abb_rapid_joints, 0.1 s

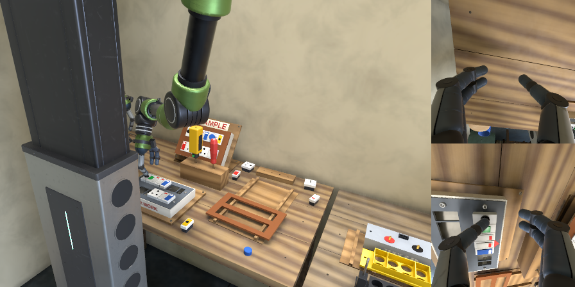R joints -60 13 67 20 -101 49, 284 157 83, 20 0 -98, 96 21 19, 50, tips 0 -33 145, 12 34 147, -12 35 147. L joints 40 20 63 33 -105 58, 471 470 123, 0 0 -100, 9 -100 0, 53, tips 0 36 146, 12 -34 146, -12 -35 147. Torso joints 825. Base. Camera -527 -574 676, 80 44 -41, 49 -87 3
T_ROB_R: MoveAbsJ [-60.0,13.0,67.4,19.8,-101.4,49.1], vmax, fine, tool0;
T_ROB_R: g_MoveTo 49.9;
T_ROB_R: Set_thumb [0.0,-32.5,144.8];
T_ROB_R: Set_index [11.5,34.2,146.7];
T_ROB_R: Set_middle [-11.5,34.8,146.7];
T_ROB_L: MoveAbsJ [39.7,19.9,62.8,33.3,-105.3,57.8], vmax, fine, tool0;
T_ROB_L: g_MoveTo 53.3;
T_ROB_L: Set_thumb [0.0,35.8,145.7];
T_ROB_L: Set_index [11.5,-34.0,146.3];
T_ROB_L: Set_middle [-11.5,-35.1,146.9];
Set_torso [825.2];
Set_base [0.0,0.0,0.0];

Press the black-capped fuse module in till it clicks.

T_ROB_R: MoveAbsJ [-60.0,12.8,66.6,19.2,-100.1,48.7], vmax, fine, tool0;
T_ROB_R: g_MoveTo 56.0;
T_ROB_R: Set_thumb [0.0,-38.8,147.0];
T_ROB_R: Set_index [11.5,33.5,146.1];
T_ROB_R: Set_middle [-11.5,35.0,146.6];
T_ROB_L: MoveAbsJ [39.7,20.0,62.9,33.3,-105.4,57.9], vmax, fine, tool0;
T_ROB_L: g_MoveTo 53.1;
T_ROB_L: Set_thumb [0.0,36.0,145.8];
T_ROB_L: Set_index [11.5,-34.3,146.3];
T_ROB_L: Set_middle [-11.5,-35.5,146.8];
Set_base [-0.1,-0.1,0.0];
